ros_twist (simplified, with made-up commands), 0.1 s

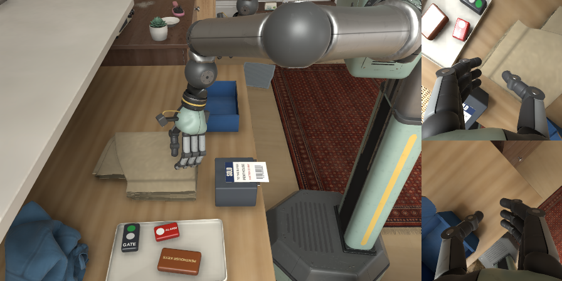R 496 -285 135, 36 -26 -90, -54 -84 2, 31, tips 0 -25 145, 23 23 146, 0 24 146, -23 24 147. L 554 336 129, 23 25 -94, 65 -76 -4, 38, tips 0 28 145, 23 -27 147, 0 -27 147, -23 -27 147. Base. Camera 387 973 721, 10 -76 -64, -99 -12 -1

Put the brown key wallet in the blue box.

right_twist: {linear: {x: 0.008, y: -0.007, z: 0.000}, angular: {x: 0.01, y: 0.15, z: -0.68}}
right_gripper: {position: 0.031}
right_thumb: {thumb_x: 0.000, thumb_y: 0.000, thumb_z: 0.000}
right_index: {index_x: 0.000, index_y: 0.000, index_z: 0.000}
right_middle: {middle_x: 0.000, middle_y: 0.000, middle_z: 0.000}
right_ring: {ring_x: 0.000, ring_y: 0.000, ring_z: 0.000}
left_twist: {linear: {x: -0.007, y: 0.067, z: -0.006}, angular: {x: -0.14, y: 0.11, z: 0.73}}
left_gripper: {position: 0.040}
left_thumb: {thumb_x: 0.000, thumb_y: 0.000, thumb_z: 0.000}
left_index: {index_x: 0.000, index_y: 0.000, index_z: 0.000}
left_middle: {middle_x: 0.000, middle_y: 0.000, middle_z: 0.000}
left_ring: {ring_x: 0.000, ring_y: 0.000, ring_z: 0.000}
cmd_vel: {linear: {x: 0.000, y: 0.000}, angular: {z: 0.00}}
